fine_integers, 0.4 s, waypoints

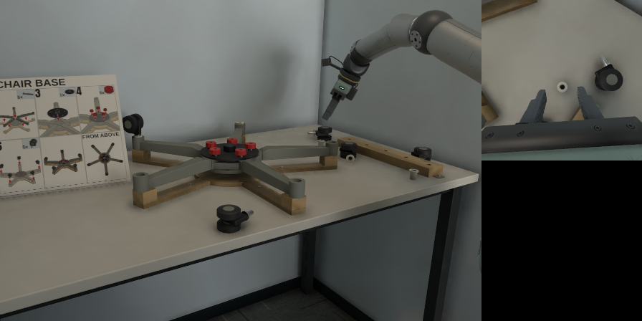R 686 -422 116, 41 11 -90, 26 -97 0, 49. Camera 75 974 427, 54 -79 -30, -82 -57 1
68590,-42187,11599,-29857,-3892,-6694,4897

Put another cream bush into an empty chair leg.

70332,-41580,3014,-29856,-3898,-6696,4897
